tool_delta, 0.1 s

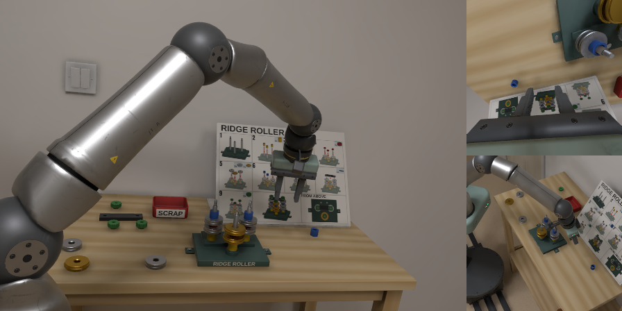R 181 345 989, 0 95 30, -100 0 0, 40. Base. Camera 1319, 3 25 97, 99 -12 0

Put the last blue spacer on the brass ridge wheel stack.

R484463529504496508500 B500500500
